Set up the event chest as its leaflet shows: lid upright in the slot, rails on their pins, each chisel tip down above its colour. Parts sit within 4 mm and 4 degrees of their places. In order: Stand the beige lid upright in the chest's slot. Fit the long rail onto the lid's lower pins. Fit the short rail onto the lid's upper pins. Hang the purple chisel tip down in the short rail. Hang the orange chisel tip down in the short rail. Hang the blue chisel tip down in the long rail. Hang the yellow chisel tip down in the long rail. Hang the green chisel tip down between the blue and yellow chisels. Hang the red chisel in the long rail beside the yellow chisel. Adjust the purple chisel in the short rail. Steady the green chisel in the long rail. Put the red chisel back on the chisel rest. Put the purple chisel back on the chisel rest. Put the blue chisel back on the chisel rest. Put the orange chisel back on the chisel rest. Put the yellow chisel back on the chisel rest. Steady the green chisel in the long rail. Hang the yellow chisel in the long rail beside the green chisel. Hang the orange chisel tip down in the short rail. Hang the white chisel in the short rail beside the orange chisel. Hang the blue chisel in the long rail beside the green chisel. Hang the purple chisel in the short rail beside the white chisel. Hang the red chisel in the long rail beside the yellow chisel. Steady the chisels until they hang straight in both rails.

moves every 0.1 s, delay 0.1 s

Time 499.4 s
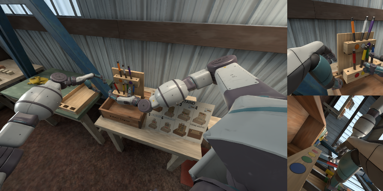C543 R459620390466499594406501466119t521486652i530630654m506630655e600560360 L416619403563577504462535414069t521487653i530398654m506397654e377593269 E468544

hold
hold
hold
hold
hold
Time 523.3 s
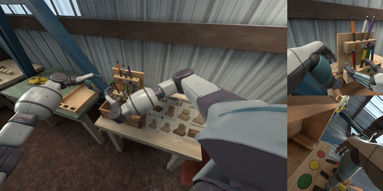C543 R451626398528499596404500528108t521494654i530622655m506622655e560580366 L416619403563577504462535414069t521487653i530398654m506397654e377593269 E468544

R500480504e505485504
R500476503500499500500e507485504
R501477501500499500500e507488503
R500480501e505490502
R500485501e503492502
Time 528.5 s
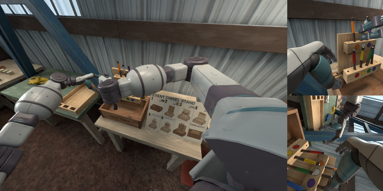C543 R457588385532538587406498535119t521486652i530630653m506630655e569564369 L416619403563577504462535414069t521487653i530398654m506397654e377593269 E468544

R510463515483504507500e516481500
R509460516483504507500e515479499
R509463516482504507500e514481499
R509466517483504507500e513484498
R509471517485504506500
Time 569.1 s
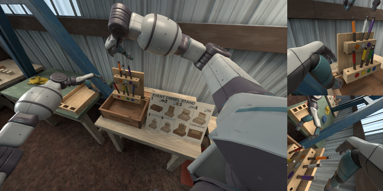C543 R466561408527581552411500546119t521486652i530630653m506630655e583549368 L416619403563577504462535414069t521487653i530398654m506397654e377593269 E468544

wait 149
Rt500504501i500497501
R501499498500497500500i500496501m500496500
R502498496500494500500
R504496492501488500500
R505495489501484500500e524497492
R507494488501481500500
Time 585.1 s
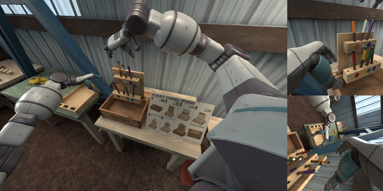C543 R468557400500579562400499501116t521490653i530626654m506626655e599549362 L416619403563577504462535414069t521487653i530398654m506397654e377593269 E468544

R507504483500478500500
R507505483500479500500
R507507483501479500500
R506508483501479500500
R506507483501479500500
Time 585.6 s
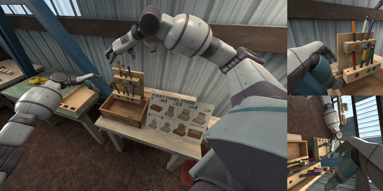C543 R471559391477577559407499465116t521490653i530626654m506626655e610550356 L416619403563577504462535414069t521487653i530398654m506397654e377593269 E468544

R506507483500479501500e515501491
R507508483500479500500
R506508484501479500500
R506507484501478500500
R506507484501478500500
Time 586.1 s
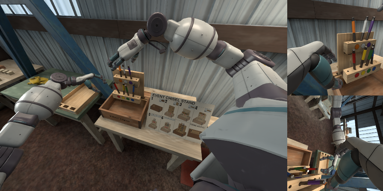C543 R473562382456576549426500433116t521490653i530626654m506626655e617551351 L416619403563577504462535414069t521487653i530398654m506397654e377593269 E468544

R505508484501479500500
R505508484501479500500
R505508484500479500500
R504508485500480500500
R501510490501484499500e492504505
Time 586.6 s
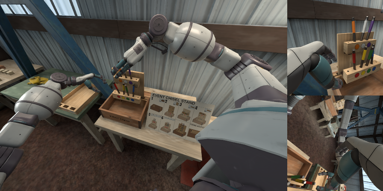C543 R475566373441575530455501411116t521490653i530626654m506626655e617555351 L416619403563577504462535414069t521487653i530398654m506397654e377593269 E468544

R498511495501488499500
R494513500
R492514505
R491514508
R492513507500499500500
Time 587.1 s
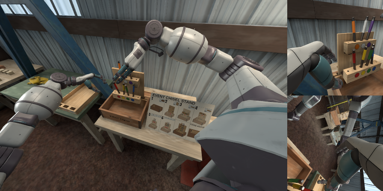C543 R473572372437575523468502405116t521490653i530626654m506626655e613558353 L416619403563577504462535414069t521487653i530398654m506397654e377593269 E468544

R494511505
R496507504
R498503502
hold
hold
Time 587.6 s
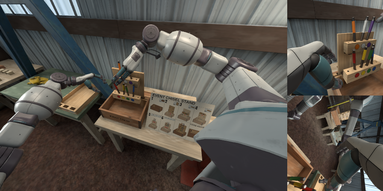C543 R470576374437575522469502405116t521490653i530626654m506626655e610560354 L416619403563577504462535414069t521487653i530398654m506397654e377593269 E468544

R503500506
R505501513
R506501516
R505501515
R504501511
R503501507
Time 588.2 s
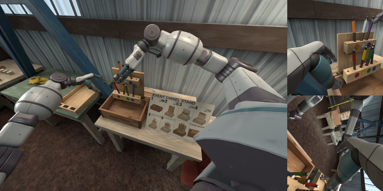C543 R472576379437574522469502405116t521490653i530626654m506626655e610561354 L416619403563577504462535414069t521487653i530398654m506397654e377593269 E468544

R501500504t500502501
R501500502t500499500
Rt500499500
hold
hold
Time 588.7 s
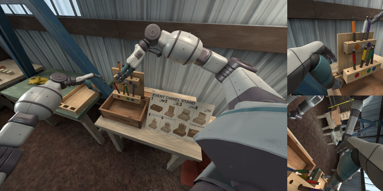C543 R473576381437575522469502405116t521490653i530626654m506626655e610561354 L416619403563577504462535414069t521487653i530398654m506397654e377593269 E468544

hold
hold
hold
hold
hold
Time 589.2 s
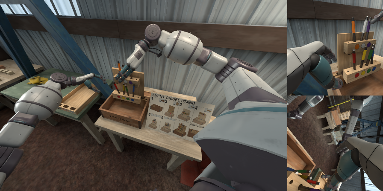C543 R473576381437575522469502405116t521490653i530626654m506626655e610561354 L416619403563577504462535414069t521487653i530398654m506397654e377593269 E468544

hold
hold
hold
hold
hold
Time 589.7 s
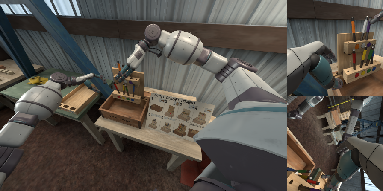C543 R473576381437575522469502405116t521490653i530626654m506626655e610561354 L416619403563577504462535414069t521487653i530398654m506397654e377593269 E468544

hold
hold
hold
hold
hold
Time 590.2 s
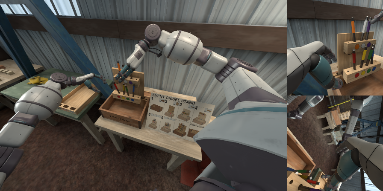C543 R473576381437575522469502405116t521490653i530626654m506626655e610561354 L416619403563577504462535414069t521487653i530398654m506397654e377593269 E468544

hold
hold
hold
hold
hold
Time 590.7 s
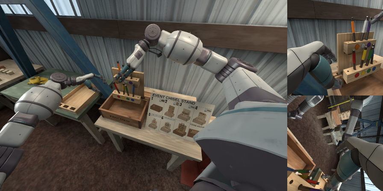C543 R473576381437575522469502405116t521490653i530626654m506626655e610561354 L416619403563577504462535414069t521487653i530398654m506397654e377593269 E468544

hold
hold
hold
hold
hold
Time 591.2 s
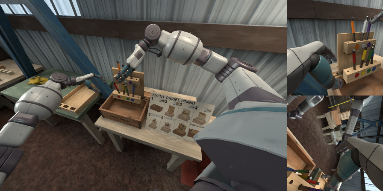C543 R473576381437575522469502405116t521490653i530626654m506626655e610561354 L416619403563577504462535414069t521487653i530398654m506397654e377593269 E468544

hold
hold
hold
hold
hold
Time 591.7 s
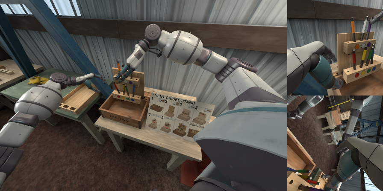C543 R473576381437575522469502405116t521490653i530626654m506626655e610561354 L416619403563577504462535414069t521487653i530398654m506397654e377593269 E468544

hold
hold
hold
hold
hold
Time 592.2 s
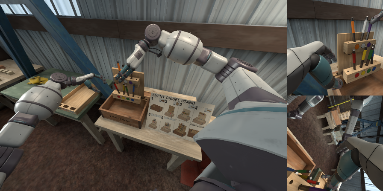C543 R473576381437575522469502405116t521490653i530626654m506626655e610561354 L416619403563577504462535414069t521487653i530398654m506397654e377593269 E468544

hold
hold
hold
hold
hold
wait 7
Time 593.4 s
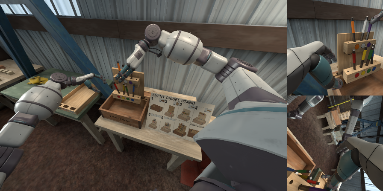C543 R473576381437575522469502405116t521490653i530626654m506626655e610561354 L416619403563577504462535414069t521487653i530398654m506397654e377593269 E468544

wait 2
R498500505
R496500509e494498503
R496500510
R497499508
R499501505
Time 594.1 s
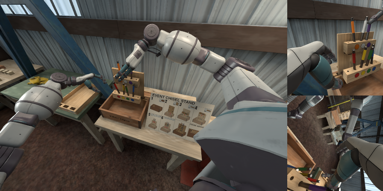C543 R472577384437574522469502405116t521490653i530626654m506626655e608561356 L416619404563577504462535414069t521487653i530398654m506397654e377593269 E468544

R499500503
hold
hold
R500500498
R500500496
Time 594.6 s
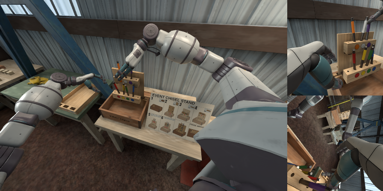C543 R471577386437575522469502405116t521490653i530626654m506626655e607561356 L416619404563577504462535414069t521487653i530398654m506397654e377593269 E468544

R500500492
R501500489
R501500491
hold
hold
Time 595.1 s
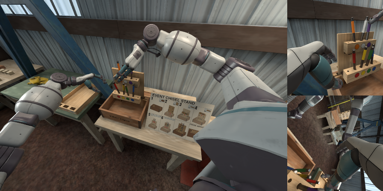C543 R472577382437575522468502405116t521490653i530626654m506626655e609561355 L416619404563577504462535414069t521487653i530398654m506397654e377593269 E468544

hold
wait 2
R500500500
hold
hold
R499496500
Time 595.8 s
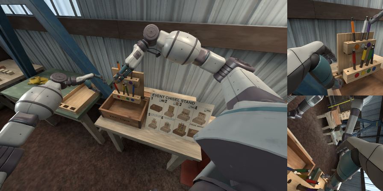C543 R472577382437575522469502405116t521490653i530626654m506626655e609561355 L416619404563577504462535414069t521487653i530398654m506397654e377593269 E468544

R499489500
R498479502500499500500
R497473506500496501500
R495473516500492502500e480494512
R492479526500489503500
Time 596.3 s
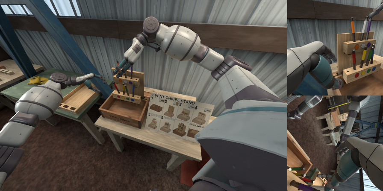C543 R471568384436574520472501404116t521490653i530626654m506626655e606560357 L416619404563577504462535414069t521487653i530398654m506397654e377593270 E468544

R488488536501488504500
R485498540501488504500
R484508537501489503500
R483515529501491503500e465505511
R483521518501493502500e474506507
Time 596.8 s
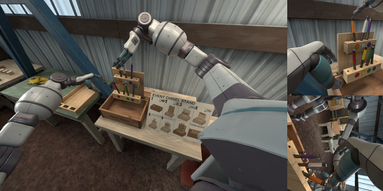C543 R465565400428569506493501400116t521490653i530626654m506626655e588561365 L416619403563577504462535414069t521487653i530398654m506397654e377593269 E468544

R485524508501495501500e482508504
R489523501501497501500e489509502
R492518499501498501500
R496511498
R498508498
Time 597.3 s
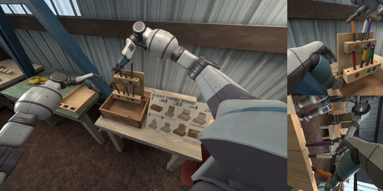C543 R458575403426567501500502400116t521490653i530626654m506626655e579564367 L416619403563577504462535414069t521487653i530398654m506397654e377593269 E468544

hold
hold
hold
hold
R502501499500495500500
R505501499500489500500
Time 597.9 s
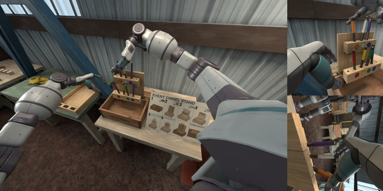C543 R458576403426567501500502400116t521490653i530626654m506626655e579565367 L416619403563577504462535414069t521487653i530398654m506397654e377593269 E468544

R505500500500486499500
R505500500500487499500
R505500495500492499500
R506501490
R506500489
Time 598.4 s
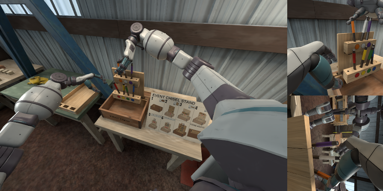C543 R461576401427568487519502402116t521490653i530626654m506626655e573565368 L416619403563577504462535414069t521487653i530398654m506397654e377593269 E468544

R506500491e510499498
R503500493e507498499
R501500496
R500500498
hold
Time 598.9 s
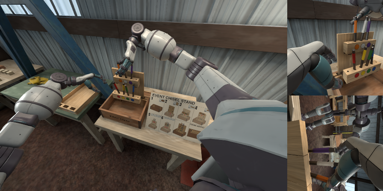C543 R463576397428568487519502402116t521490653i530626654m506626655e577565367 L416619403563577504462535414069t521487653i530398654m506397654e377593269 E468544

hold
hold
hold
hold
hold
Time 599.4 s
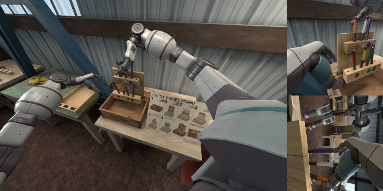C543 R463576397428568487519502402116t521490653i530626654m506626655e577565367 L416619403563577504462535414069t521487653i530398654m506397654e377593269 E468544

hold
hold
hold
hold
hold
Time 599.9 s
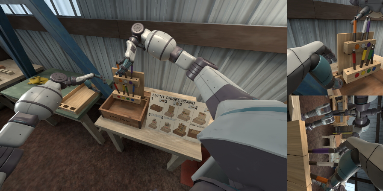C543 R463576397428568487519502402116t521490653i530626654m506626655e577565367 L416619403563577504462535414069t521487653i530398654m506397654e377593269 E468544

hold
hold
hold
R499500504
R497500508t500502500i500498500m500499500
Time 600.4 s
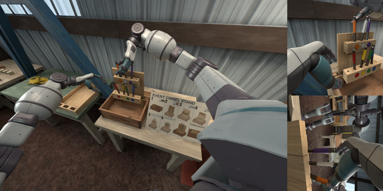C543 R463576397428568487519502402116t521490653i530626654m506626655e577565367 L416619403563577504462535414069t521487653i530398654m506397654e377593269 E468544

R496499513t500505500i500494500m500495500
R495499516t500508500i500491500m500492500
R496499516t500509500i500490500m500490500
R496498514500500500500t500510500i500490500m500490500
R497497512t500510500i500490500m500489500
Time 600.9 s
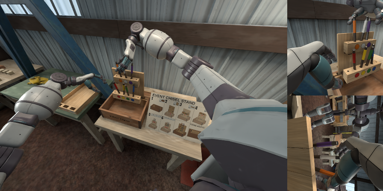C543 R461576404428568487519501402095t522500653i530614655m506616655e572564368 L416619403563577504462535414069t521487653i530398654m506397654e377593269 E468544

R497498511t500511500i500490500m500489500
R498500511t500511500i500495500m500489500
R498500510t500504500i500495500m500495500e493494502
R498500509t500503500i500496500m500496500
R498499507t500501500i500499500m500499500
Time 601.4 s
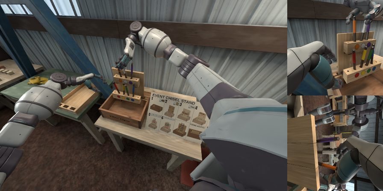C543 R460575410428568487519501402069t522513653i530602655m506602655e567563370 L416619403563577504462535414069t521487653i530398654m506397654e377593269 E468544

R498500505t500502500i500499500m500498500
R499500504t500503500i500499500
R499500504i500498500m500498500
R500501504t500501500i500499500m499500500
hold
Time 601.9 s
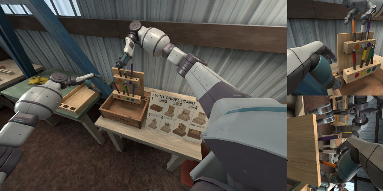C543 R459575412428568487519501402063t522516653i529600655m506600655e564561370 L416619403563577504462535414069t521487653i530398654m506397654e377593269 E468544

R499500502m500501500
hold
hold
hold
hold
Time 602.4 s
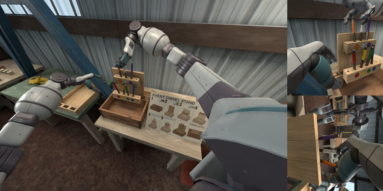C543 R459575413428568487519502402064t522516653i529600655m506600655e563561371 L416619403563577504462535414069t521487653i530398654m506397654e377593269 E468544

hold
hold
hold
hold
hold
